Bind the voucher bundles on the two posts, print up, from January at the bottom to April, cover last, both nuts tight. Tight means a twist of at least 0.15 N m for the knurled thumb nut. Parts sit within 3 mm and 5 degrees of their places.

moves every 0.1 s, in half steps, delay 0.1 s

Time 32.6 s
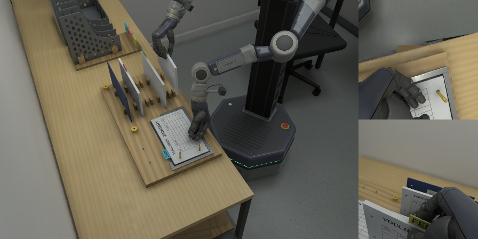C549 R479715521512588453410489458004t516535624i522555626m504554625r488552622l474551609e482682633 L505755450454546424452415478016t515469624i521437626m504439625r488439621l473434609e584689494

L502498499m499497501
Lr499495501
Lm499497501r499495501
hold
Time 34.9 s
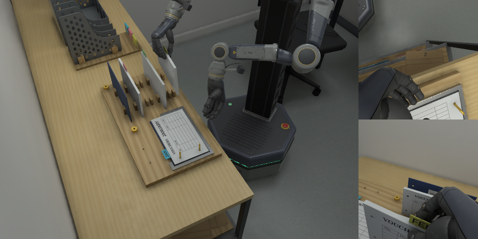C549 R479714518517586452409494458004t516536624i521554626m504554625r488552622l473551609e481681632 L519745471444533424461409489031t515476624i521430625m504431625r488429622l473427609e607700489

R487480453493498470500 L494484516481516526500
R487476449493498466500 L493484512481516526500
R488476450493498466500e474480459 L493484512481518525500
R488476450493500466500e477484460 L493484514481518525500
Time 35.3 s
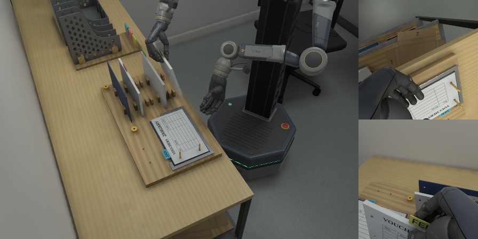C549 R476710507538577449411515456004t515535624i521554626m504554625r488552622l473551609e475677624 L516741474430510429479402507031t515476624i521430625m504430625r488429622l473427609e614702488

R488476450491500467500e482494457 L493484514481516525500
R488478450490500465500e486502456 L491484513480516527500
R488478450492498464500e487504453 L491484513480518527500
R490480450493498466500e490508450 L492484511481518525500
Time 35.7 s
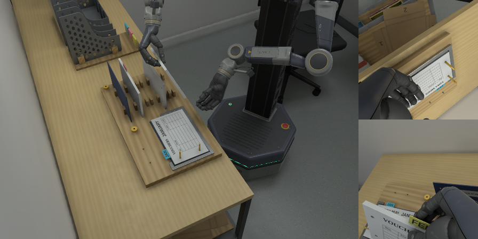C549 R474705496557561445418535454004t515535624i521554626m504554625r488552622l473552609e472677614 L513737477422486439500403523031t515476624i521430625m504430625r488429622l473427609e619704489

R490480450493500466500e493510448 L492484511481518525500
R490480450492500464500t501524490i499488495l500499500e495512447 L492484511481516526500
R488480450492500464500 L490484511481516526500
R490480450493498466500 L490484511481518525500
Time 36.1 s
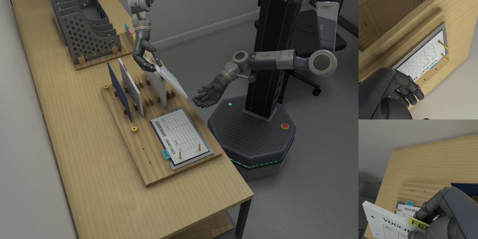C549 R471700484571541443431553452004t515535624i520554626m504554625r488552622l472551609e471679603 L510733480420463452522409535031t515476624i521430625m504430625r488429622l473427609e622706490

R490480450491498467500 L490482511479518525500
R490480450491500467500 L490482511479516525500
R491480453494500468500 L490484511482516524500
R494484463494500474500 L493486508485514520500
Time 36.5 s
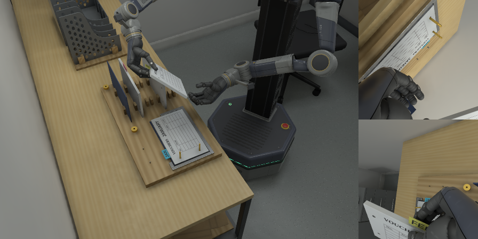C549 R469696473580518442447566447004t515535624i520554626m504554625r488552622l472551609e472681590 L507729483424443469542421544031t515476624i521430625m504430625r488429622l473427609e621705490

R497488475496500482500 L494488507489510514500
R501492488498500490500
hold
hold
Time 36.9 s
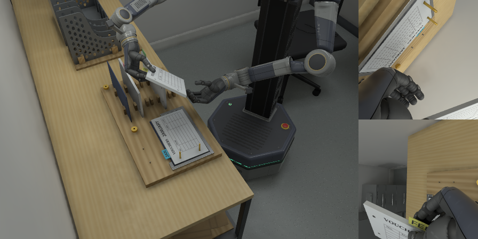C549 R468694469581510442453570446004t515535624i520554626m504554625r488552622l472551609e473682585 L506727484426437476549426546031t515476624i521430625m504430625r488429622l473427609e619704489

hold
L490484498
L475470494
L462460489
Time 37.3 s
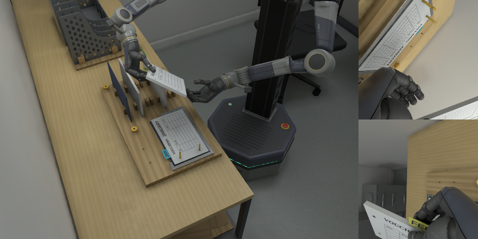C549 R468694469581510442452569446004t515535624i520554626m504554625r488552622l472551609e473682585 L504724483426437475549426546031t515476624i521430625m504430625r488429622l473427609e618704489

R503498501 L455456488t500495500i500505500m500504500r500505500l500504500
L453454484t500496500i500502500m500501500l500505500
L455456484t500491498i500505499m500502499r500506500l500507500
L461462487t500495500i500506500m500505500r500506500
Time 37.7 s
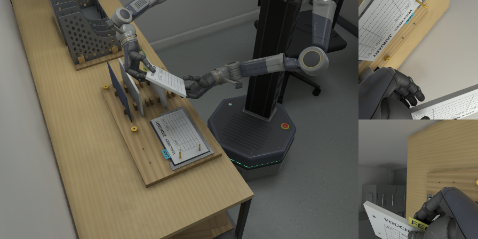C549 R468694469581510442452569446004t515535624i520554626m504554625r488552622l472551609e473682585 L493715479426437476549426546023t515471624i521434625m504432625r488435622l473432609e610700487

L469468490i500505500m500504500r500506500l500504500
L482480495t500499501i500504500m500504501r500506500l500504500
Lt500497500i500505500m500504500r500506500l500504500
Lt500496500i500505500m500505500r500506500l500504500
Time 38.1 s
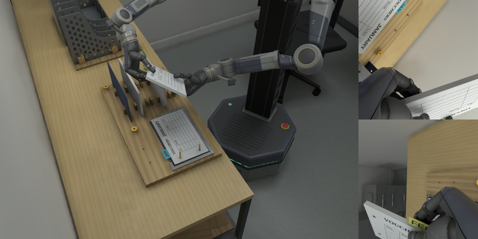C549 R468694469581510442452569446004t515536624i520554626m504554625r488552621l472551609e473682585 L488711478426437476549425546013t515467624i521440625m504438625r488442622l473438609e607698487

Lt500496500i500505500m500505500r500506499l500504500
Lt500496500i500505500m500505500r500500499l500504500
Rt502523490r500498499l500499500 Lt500501500i500506500m500505500l500504500
Li500500499m500505500l500504500
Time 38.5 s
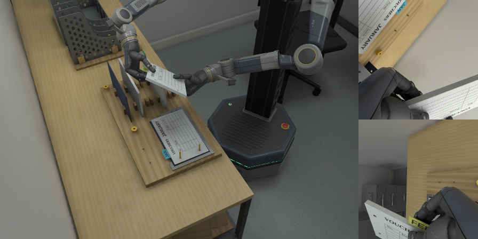C549 R468694469581510442452569446004t515536624i520555626m504554625r488552621l472550609e473682585 L488711478426437475549425546007t515466625i521445626m504444626r487444622l472443609e607698487

Lt500494498i500503498m500501499l500506500
Lt501485496i499505498r500501500
Lt502480494i499509497m501502498
Rt501518494i501490497m500497499r500499500 Lt502480493i499511496m501504498r500502499l501501500
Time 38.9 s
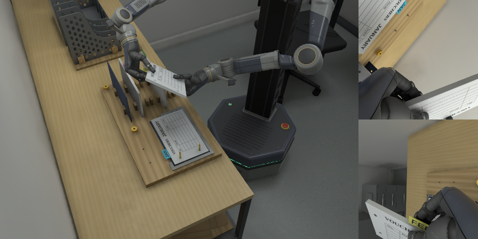C549 R468694469581510442452570446004t515536624i520555626m504554625r487551621l472550609e473682585 L488711478426437476549425546005t515464624i521445626m504444625r488444621l472447609e607698487

Rt500506498i500497499m500499500 Lt501482494
R503496501t500499500i499501500m500501500r500501500l500501500 Ll501502499
R501494502t500498500i499502500m500502500r500502500l500503500
Rt500497500i499503500m500504500r500504500l500504500
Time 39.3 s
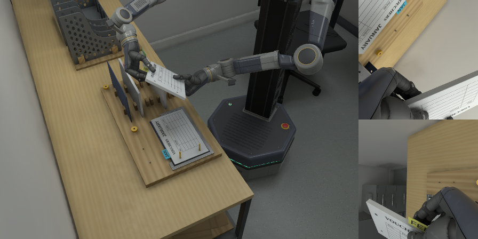C549 R468694469581510442452570446008t515534624i520557626m504555625r487553621l473551609e473682585 L488711478426437475549425546004t516463624i521444626m504445625r488445621l472448609e607698487

R501496502t500496500i500504500m500504500r500505500l500505500
R497496504t500493500i500513500m500510500r500511500l500513500 L506500499
R482488508t500495500i501511499r500511500e493484494 L521506497500498500500
R465480514501500502500i502507498l500507500 L534514493504496498500
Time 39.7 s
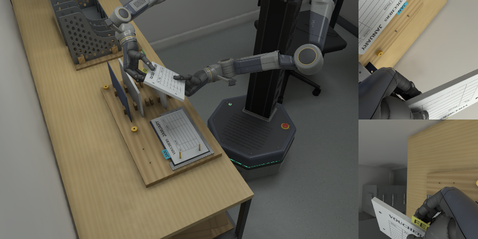C549 R466693470581510442453569446024t515527624i520568626m504564625r487563621l473563609e472680585 L490712478426437475548425546004t516463625i521444626m504445625r488445620l473449609e608698487

R457486527504500514500i501499499l500506500 L532522492510490493500
R462494537506502528500 L523526492515484491500
R471504542507502534500i500497500 L513526494521482488500
R482512542508500536500t500501500 L503524496522480485500
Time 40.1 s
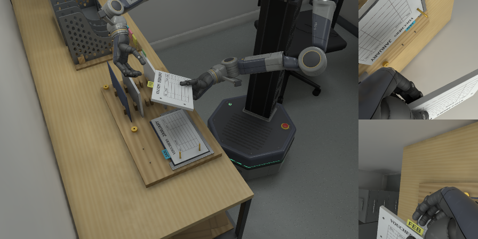C549 R457692477577526442441562449025t515527624i521567625m504566625r487566621l473568609e470676590 L495718475425446461538417541004t516464625i521444626m504445625r488445620l473449609e611702489

R487516539508500536500i500499500e494486540 L498522496522478485500
R489516538508502536500 L498522496523478487500
R489514538508502536500 L500522496523480487500
R489514538508502536500 L500522496522480485500
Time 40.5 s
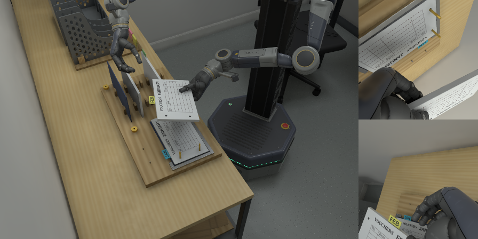C549 R453697485566549443425547453024t515528624i521566625m504566625r487566621l473569609e469674599 L494724473428463441523407530004t516464625i521444626m504445625r488445620l473449609e606703492

R489516538509502538500 L497520495522480485500
R489516538508500536500 L497520495523480487500
R489516538508500536500e502486537 L497522495523478487500
R489516538508502536500e503484539 L497522495520480486500
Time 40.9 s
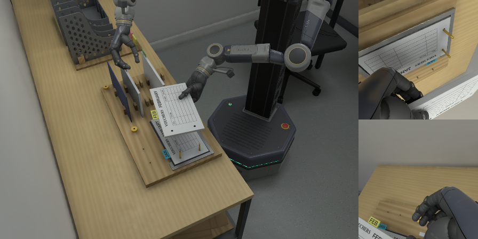C549 R449702494550568446415527456024t515528624i521566625m504566625r487566621l473569609e469671608 L493731471436482425509402516004t516464625i521444626m504445625r488445620l473449609e598702495

R491516537508502536500e504488538 L498528496517484490500
R491516537508502536500 L501536497514488491500
R491516537508500536500 L502538499
R491522537508500536500i500501500r500499500l500499500 L502534499502498499500
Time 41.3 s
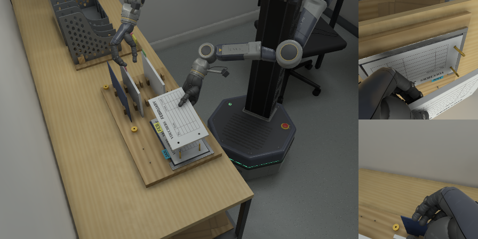C549 R445706502528582450410505457024t515528624i521566625m504566625r487566621l473569609e470670617 L493739470443494418501400506004t516464625i521444626m504445625r488445620l473449609e592701499

R494544534506502532500t500505499i500498500m500499500 L503522501
R495560527506502526500t500501500i500499500e517534518
R499562516505500515500t500506499i500497500e514534507
R501552506t499498500i501500500e511530499
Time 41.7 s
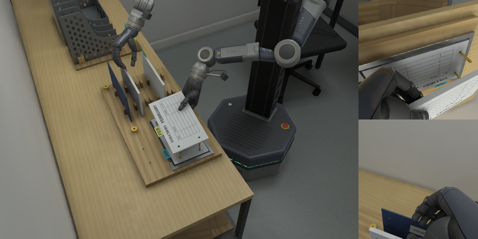C549 R442718508511588453410489458020t516530624i521565625m504565625r487565621l473568609e474676621 L493742471443495418501400506004t516464625i521444626m504445625r488445620l473449609e592701500

R503530501e506518499
R503508501i500501500e501506497
Re499500498
hold
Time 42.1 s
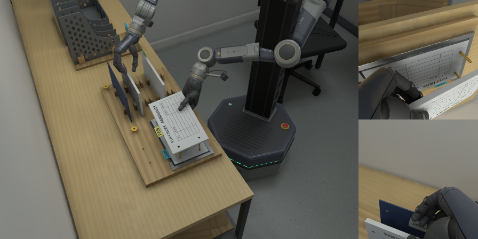C549 R442722508511588454410489458022t515528624i521565625m504565625r487565621l473568609e475679621 L493742470443495418501400506004t516464625i521444626m504445625r488445620l473449609e592701499

hold
hold
L503498501503498505500
L503496501507496510500m500503499l500499500
L502496499508494512500
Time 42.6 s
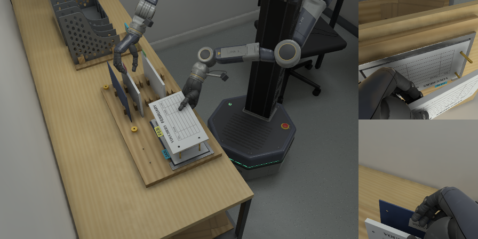C549 R442722508511588454410489458022t515528624i521565625m504565625r487565621l473568609e475678621 L493742470444495417504400503004t516464625i521444626m504445625r488445620l473449609e592702500

L500496500508496512500
L501498502506498508500
hold
L503498501498500501500
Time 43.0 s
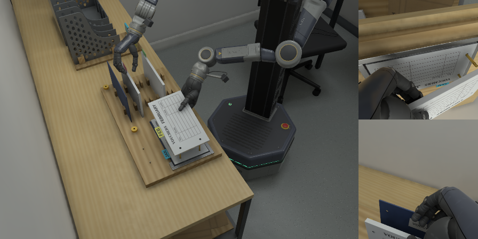C549 R442722508511588454410489458022t515528624i521565625m504565625r487565621l473568609e475678621 L493742470446496416510400499004t516464625i521444626m504445625r488445620l473448609e593702500

hold
hold
L503496501
hold
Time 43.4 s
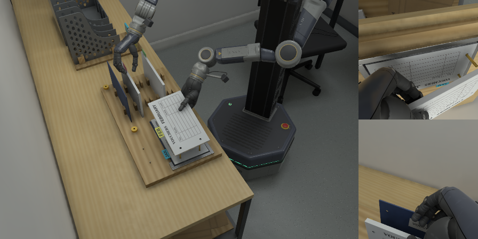C549 R442722508511588454410489458022t515528624i521565625m504565625r487565621l473568609e475678621 L493742470446495416510400500004t516464625i521444626m504445625r488445620l473448609e593702500

hold
L503494501
hold
hold
hold
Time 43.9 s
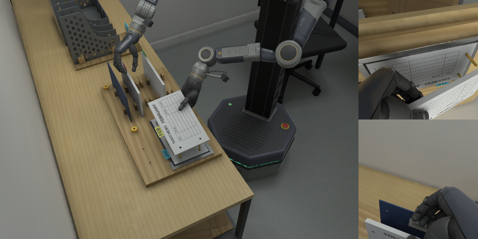C549 R442722508511588454410489458022t515528624i521565625m504565625r487565621l473568609e475678621 L493741470446495416510400500004t516464625i521444626m504445625r488445620l473448609e593702500

R503512501498500501500 L504508500500502500500
R502528499 L504518500501504502500
R502538499 L504520498
R502540499t500503500i500497500m500496500r500496500l500496500e507520492 L502518499
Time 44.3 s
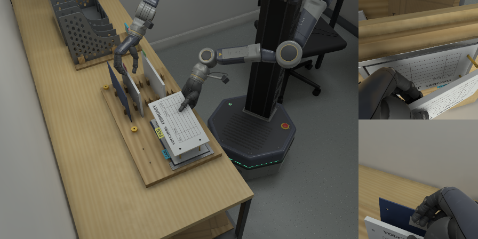C549 R442726508511588453410489458022t515528624i521565625m504565625r487565621l473568609e476682620 L493744470445495417510401499004t516464625i521444626m504445625r488445620l473448609e594703500

R503538501t500504500i500496500r500495500l500495500e506518495 L503518501
R503532501i500496500m500496500r500495500l500495500e506518495 L503518501
R503518501t500503500i500496500m500496500r500495500l500495500e505512496 L504520500
Rt500503500i500496500m500496500r500495500l500495500e501502497 L504520500
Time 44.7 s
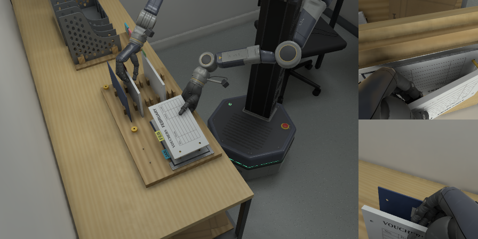C549 R442734507511588453410489458014t515532624i521561625m504561625r487560621l473562609e478686620 L492748470445495417510401499004t516464625i521444626m504445625r488445620l473448609e593704501

R503498501t500503500i500496500m500495500r500495500l500495500 L504512500
Rt500503500i500495500m500495500r500495500l500495500
Rt500503500i500495500m500495500r500495500l500495500 L504498498500500500500
Rt500499500i500495500m500497500r501500500l500496500
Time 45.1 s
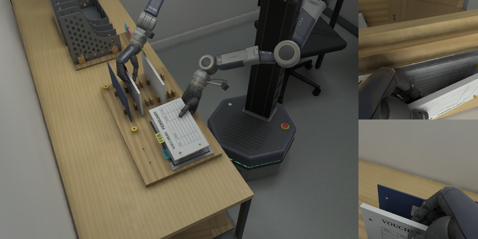C549 R442734507511588453410489458007t515534624i521556626m504555625r487555622l473556609e478685620 L493751470445495417510401499004t515464625i521445626m504444625r487445621l473447609e593704502

Rt501505498i500498499m500499499r500499499l500497500
Rt501515495i499495497m500498498r500498499
Rt502523492i499492496m501496498 L504496498500500500500t501486495i499509497m500502499
Rt502523492i499490496m501495498r501497499l501498499 L504496500505500496500t500495499i500503499m500501500
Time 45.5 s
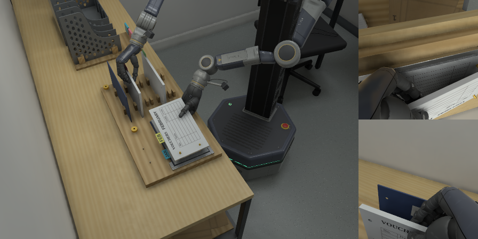C549 R442734507511588453410489458005t515535624i521555625m504554625r487554622l472553610e478685620 L493751470445495417510401499004t515464625i521445626m504444625r487445621l473448609e593704502

Rr501496498 L504494500512500492500t500501500i500499500m500499500r500499500l500499500
Ri500489496m500494497l501497499 L510496502519500489500t500502500i500498500m500498500r500497500l500498500
L516500506524500485500t500503500i500497500m500497500r500496500l500498500
L521502508526500481500t500504500i500496500m500496500r500495500l500498500
